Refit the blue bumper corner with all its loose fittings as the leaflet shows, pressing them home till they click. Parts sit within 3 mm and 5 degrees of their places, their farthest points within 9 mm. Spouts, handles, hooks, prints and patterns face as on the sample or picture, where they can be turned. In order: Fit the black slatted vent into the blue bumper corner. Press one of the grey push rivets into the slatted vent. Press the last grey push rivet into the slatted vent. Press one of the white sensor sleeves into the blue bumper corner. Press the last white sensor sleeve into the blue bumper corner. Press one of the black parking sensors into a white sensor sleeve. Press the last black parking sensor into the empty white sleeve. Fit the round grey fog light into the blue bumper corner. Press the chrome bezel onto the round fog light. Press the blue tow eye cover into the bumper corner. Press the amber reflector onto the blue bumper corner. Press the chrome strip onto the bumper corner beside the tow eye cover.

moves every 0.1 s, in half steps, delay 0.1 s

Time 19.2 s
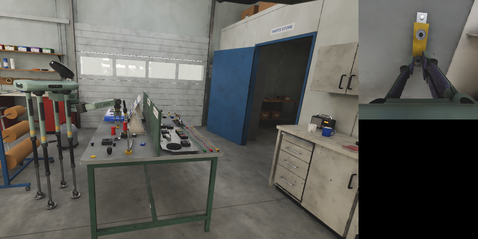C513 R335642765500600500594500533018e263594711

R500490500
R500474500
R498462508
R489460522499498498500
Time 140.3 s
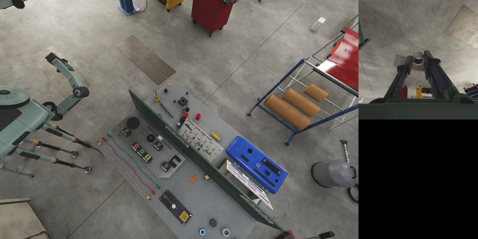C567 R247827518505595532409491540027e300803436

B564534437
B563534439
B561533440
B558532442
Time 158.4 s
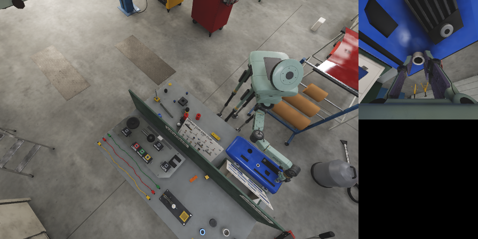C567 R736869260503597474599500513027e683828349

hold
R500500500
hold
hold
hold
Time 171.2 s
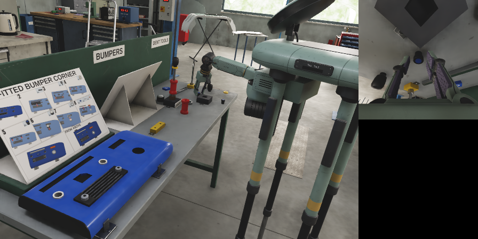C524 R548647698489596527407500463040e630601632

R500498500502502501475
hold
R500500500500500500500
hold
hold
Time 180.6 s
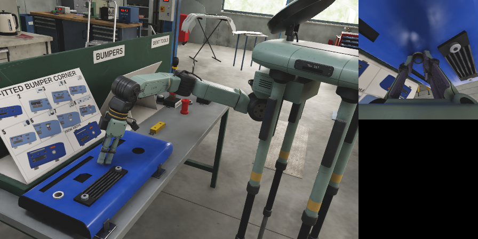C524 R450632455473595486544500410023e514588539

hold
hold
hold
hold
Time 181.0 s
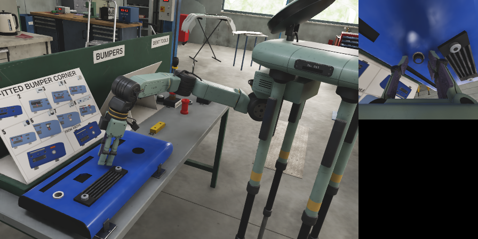C524 R450632455473595486544500410050e514588539

R500498500
R500494500
R501482503
R505470509500502500500
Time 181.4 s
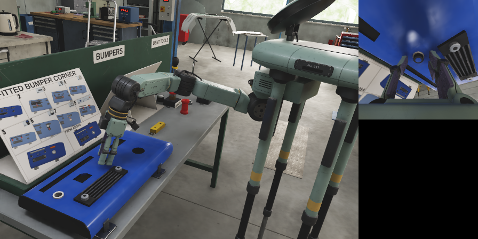C524 R450631455473595486544500410050e514587539

R516470528496510498500
R530478552492520499500
R544480577487532501500e505492608
R556478595482542501500e515490630
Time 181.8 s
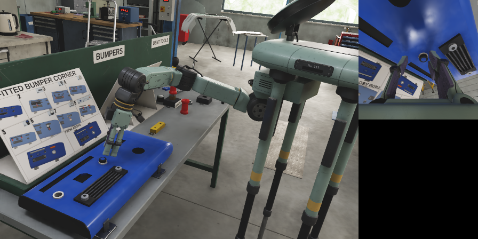C524 R454625463471595485535496406050e514584547

R562480602481550499500
R564482607483556495500
R563484604484556491500
R560486601486558488500
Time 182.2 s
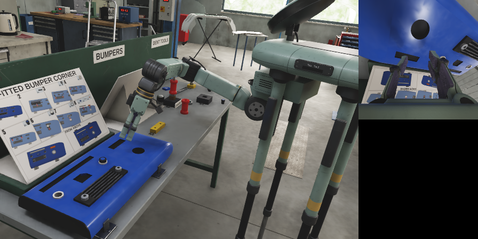C524 R467621484466593484499483401050e520581574

R559486598486558488500
R558488596488560488500
R554490590488558488500
R552492587487558490500
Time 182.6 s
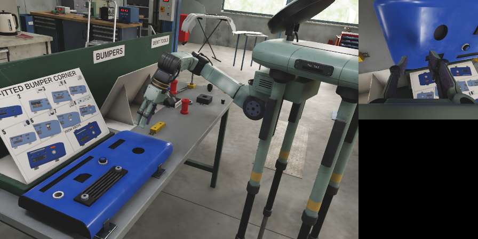C524 R479618505467594489457475413050e530577593

R552492587487558490500
R551492586486560492500
R548492583488560493500e563496557
R548494581488558493500
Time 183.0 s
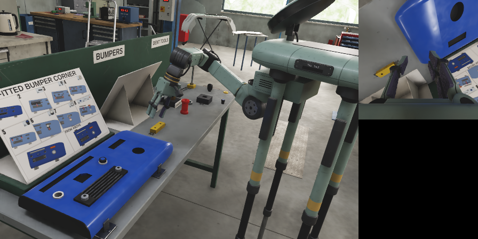C524 R490616523468594493425470442050e543575607

R548494581488560493500
R548494581487560495500
R547496578489560495500
R546496578489560495500
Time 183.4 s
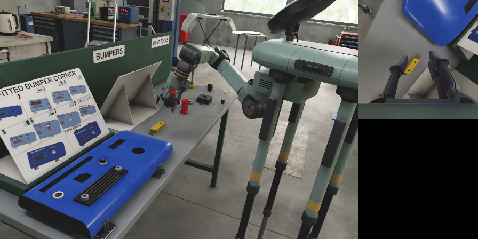C524 R500615540469595497407469482050e559575618

R546496576489558495500
R546496576490558498500
R546498576490560498500
R546498576490560498500
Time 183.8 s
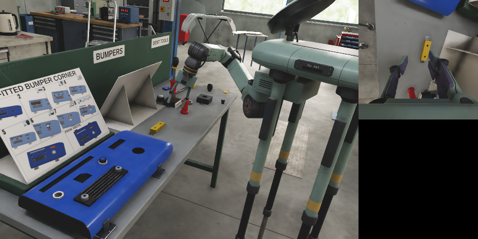C524 R510614556470595503408471526050e577574626

R545498575492558499500
R548498577491560501500e587510515
R547500574491558501500e585510510
R545500573491558501500
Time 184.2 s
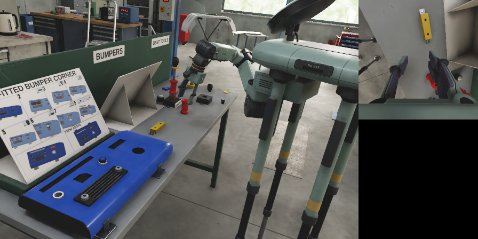C524 R520614572473596508428474565050e596575630

R547500574493558501500
R549500575493560501500
R549500575495558502500
R548502577494560504500
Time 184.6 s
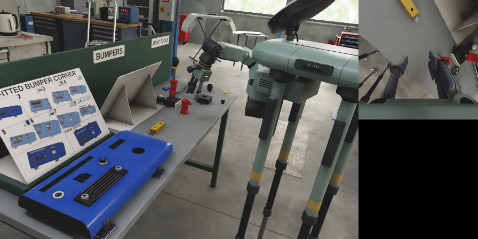C524 R531614588476596513463478590050e615577630

R550502577494560504500
R552502578494560504500
R552502578496558505500
R554504579498560506500
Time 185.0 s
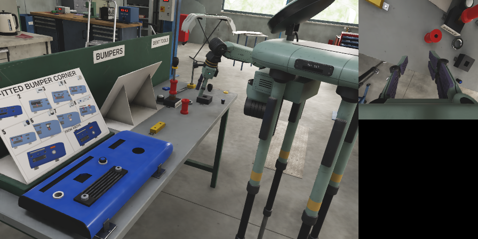C524 R541614604480596519506482598050e633579625

R555504577498558506500
R557506580497560507500
R557506582497558507500
R560508586497560507500e552514470
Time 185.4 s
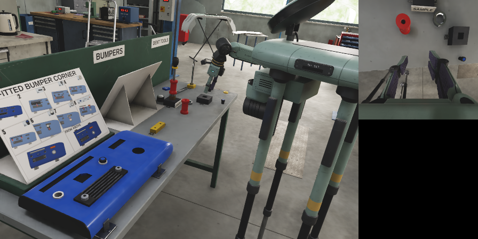C524 R553615621484596524547486587050e648581618

R561508586499560508500
R564512590499560508500
R564516590501558509500
R567522593501558509500
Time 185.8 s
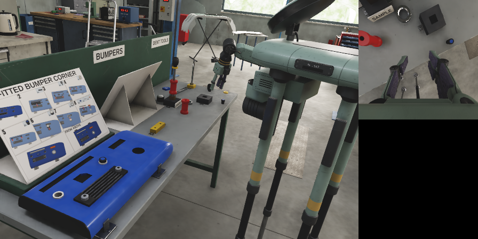C524 R567617639489596527581492559050e658584612

R569532598500558506500
R564540596498556504500
R552554587498550504500
R540560575500540504500
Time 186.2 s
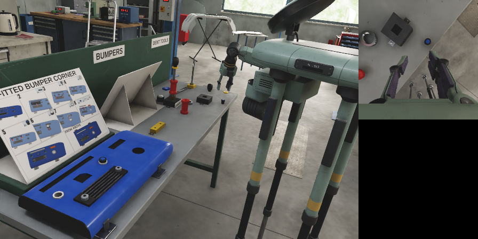C524 R581625660497596529598497520050e664586608

R525558554500528504500
R511546531501514503500
R501528513502506501500
hold
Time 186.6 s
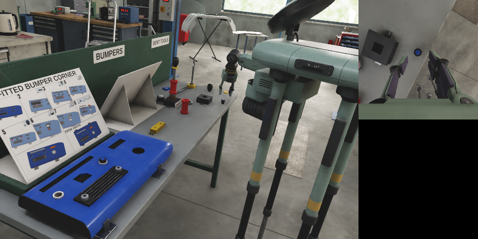C524 R586636670499596528600500502050e664592609

hold
hold
hold
R498502499500500500490
R498514504
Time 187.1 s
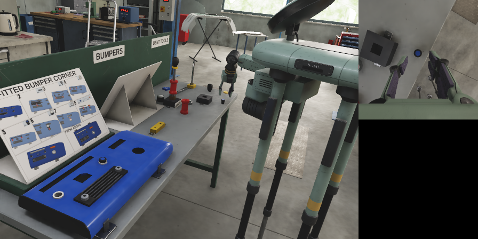C524 R586636670500596529600500502050e664592609

R498530510
R499540513
R501542513e500530506
R500534511
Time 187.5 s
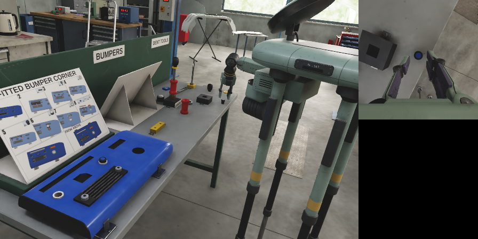C524 R585642672500596529600500502040e664595610

R499524508
R500510504
hold
hold
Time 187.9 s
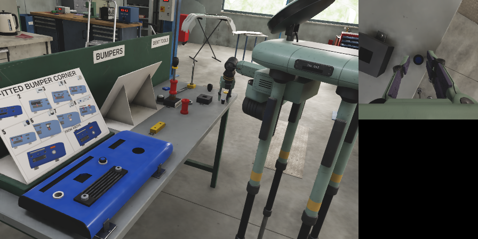C524 R585647673500596529600500502040e663598611

hold
R500500500500498500475
hold
hold
hold
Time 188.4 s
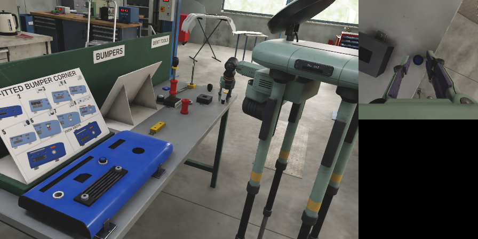C524 R585647673499596529600500503035e664598611

hold
hold
hold
hold
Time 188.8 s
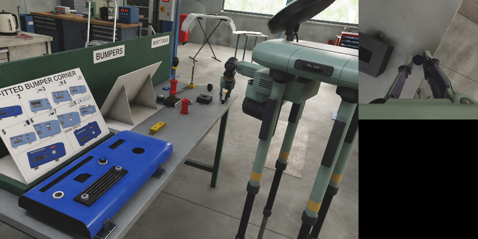C524 R585647673499596529600500503023e664598611

hold
hold
R499490497500500500490
R497472497
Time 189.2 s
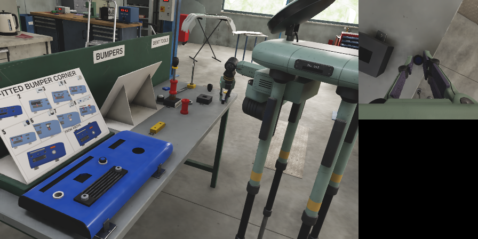C524 R585647673499596529600500503023e664598611

R486450488501500503500
R468432473502500505500
R452424458503500508500
R437422448502498510500
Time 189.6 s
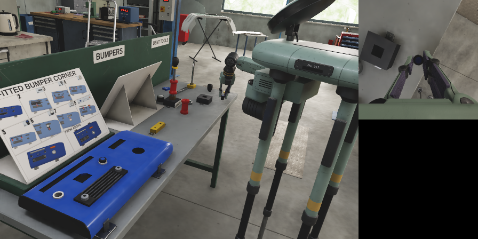C524 R582638671498595530600502503023e663594611

R430424440500498511500
R429430438498498510500
R432438439497498507500
R445452451496500505500
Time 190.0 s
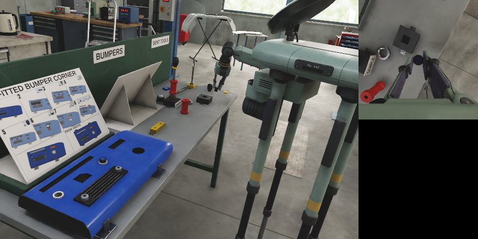C524 R568621658491595531600509504023e657586613

R460468466
R483486484499500502500
hold
hold
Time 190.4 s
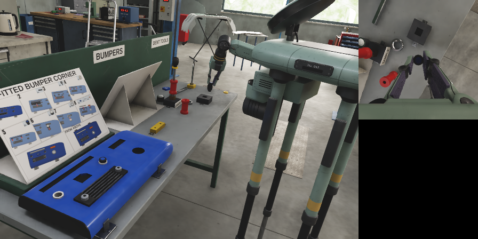C524 R560614651489595530599511504023e652580615

hold
B500501502
B500502508
R498500499 B501504517
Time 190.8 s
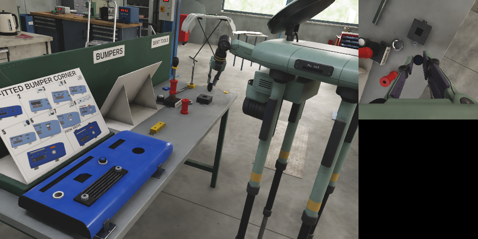C524 R560614651488595529599511504023e652581615

B501507527
B501510536
B502512544
B502513551
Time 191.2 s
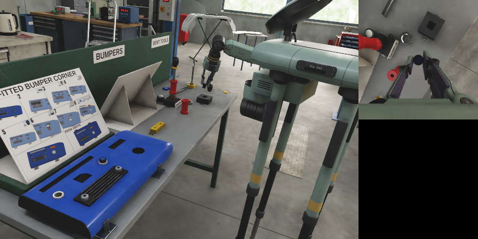C524 R547614643486595528599511511023e642581614

B502515558
B502517566
B502518571
B502519575
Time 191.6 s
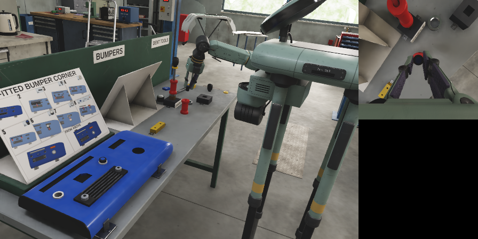C524 R521614621482595526596511527023e620580608

B502520578
B502521579
R500500500 B502522581
B502522583
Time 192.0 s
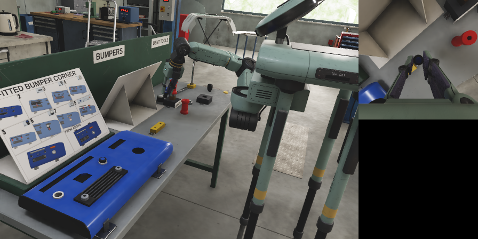C524 R493614585476595521587511548023e591580595

B502521580
B502520577
B502519574
B502518570
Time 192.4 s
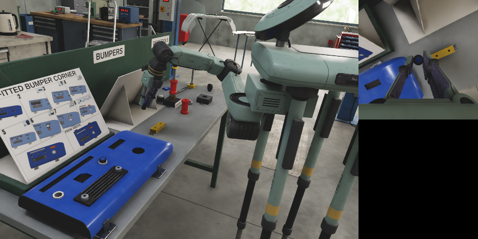C524 R472614540472595515573511568023e565580574

B502517566
B501516559
B501514554
B501512547
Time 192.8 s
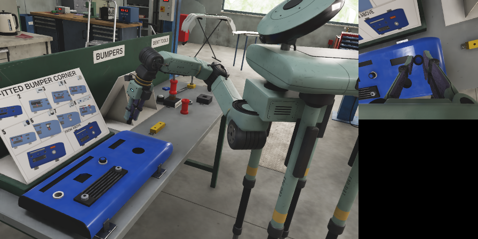C524 R463614502470595509558511580023e548580552

B502509537
B502507529
B501505520
B500503511
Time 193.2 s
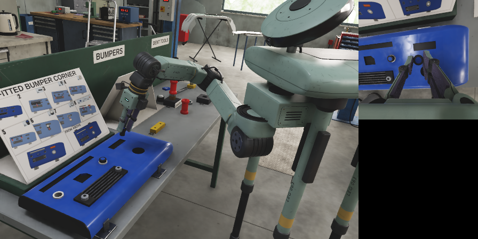C524 R462614478469595506549511587023e540580538

hold
hold
hold
hold
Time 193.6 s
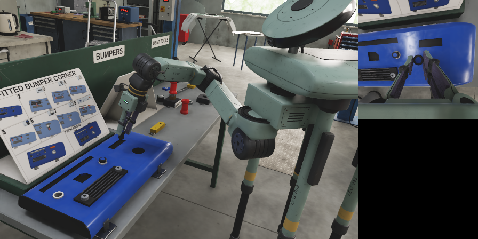C524 R462614474469595505547511588023e539581536

hold
R486498472500494500500
R468496441500488500500
R454494413501482503500
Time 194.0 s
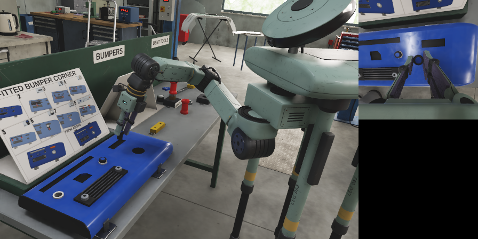C524 R460614471469595504544511589023e538580535

R449492399498476504500
R448492391500470504500
R445496388501468503500
R445498384503466503500
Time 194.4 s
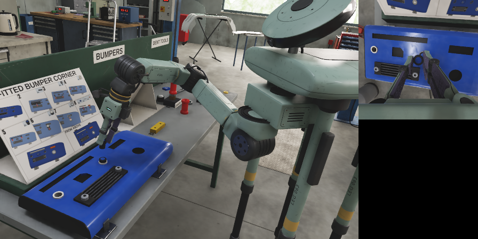C524 R449613449467594498527511596023e521577524

R446502386505466504500
R446510386508466501500
R449518390510470498500
R454532398510474496500
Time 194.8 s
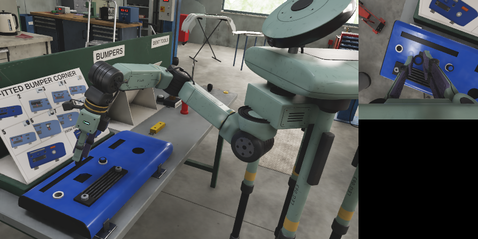C524 R437614425468595495503506600023e505576506

R460544414510478498500
R474550443506486500500
R486548472504492502500
R495530491
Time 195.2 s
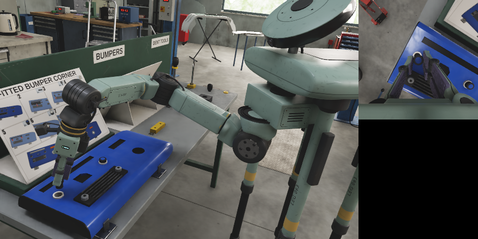C524 R430623409471596497490500599023e494579488

R499512497
hold
hold
hold
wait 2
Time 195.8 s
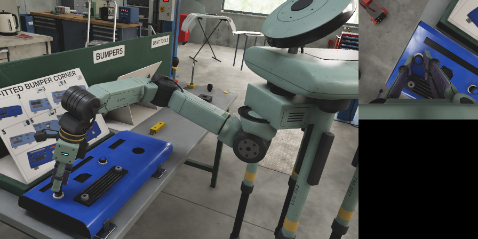C524 R430626409470596497489500599023e493580488

R497502501499500497500
R497506501
R498510499
R500512500
R500512500
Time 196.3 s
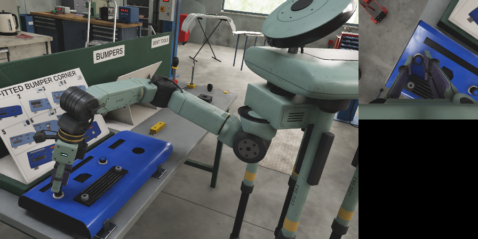C524 R429627409472596497489500599023e493581488

R500512500
R500510500
R500510500
R500512500
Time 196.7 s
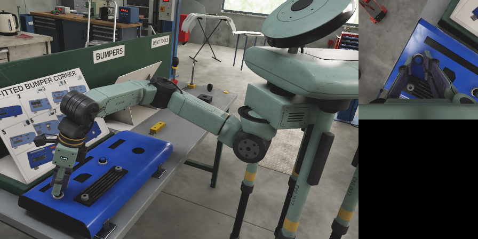C524 R429629409472596497489500599023e492582488

R500512500
R500512500
R500508500
hold
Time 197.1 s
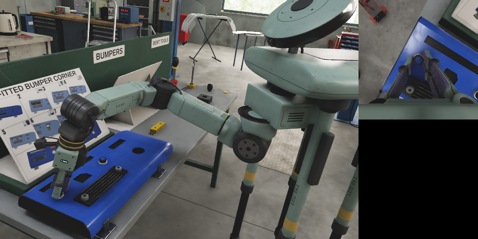C524 R429632409471596497489500599023e492583488

hold
R500510500
R500516500e496514500
R500524500
R500530500
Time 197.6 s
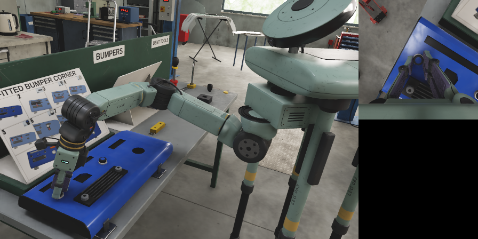C524 R429632409471595496489500599023e492584489

R500534500
R500536500
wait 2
R498526499
R498516499
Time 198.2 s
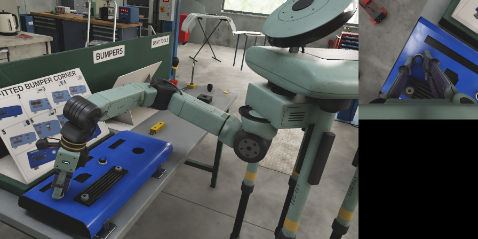C524 R430632409470595496489500599023e492585489

R500506500
R500500500
R500498500
hold
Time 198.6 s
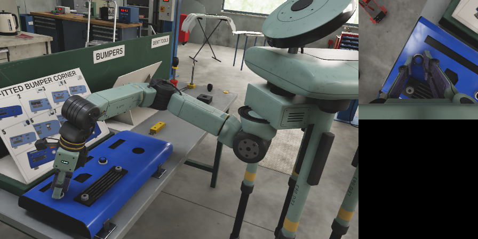C524 R429632409471596497489500599023e492584489

hold
R500498500501500498530
hold
R500498500500500500500
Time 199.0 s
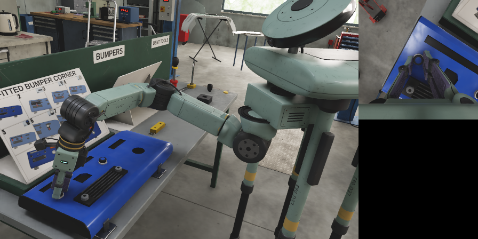C524 R429632409472596497489500599024e492584488

hold
hold
hold
hold
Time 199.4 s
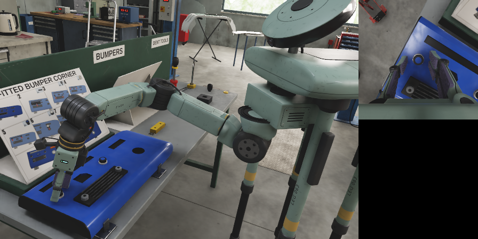C524 R429632409472596497489500599053e492584488

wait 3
R500492500
R500478500
R500458500500502500500
R500442500497504501500
